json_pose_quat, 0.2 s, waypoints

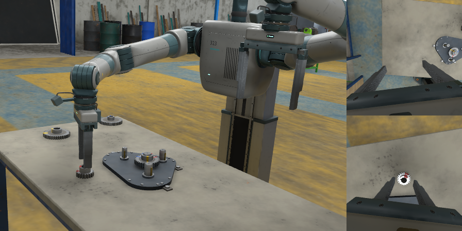R 780 -26 912, -1 0 -100, -41 -91 0, 65. L 597 464 1182, 0 -1 -100, 11 -99 1, 128. Camera 1454 926 1379, -72 -64 -26, -68 73 7
{"right": {"position": [0.780, -0.026, 0.912], "rotation": [0.002, 0.978, -0.209, -0.003], "gripper": 0.065}, "left": {"position": [0.597, 0.464, 1.182], "rotation": [0.003, 0.999, 0.053, 0.000], "gripper": 0.128}}

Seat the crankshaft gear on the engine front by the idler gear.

{"right": {"position": [0.782, -0.026, 0.899], "rotation": [0.002, 0.978, -0.209, -0.002]}, "left": {"position": [0.598, 0.464, 1.182], "rotation": [0.002, 0.999, 0.053, 0.000]}}
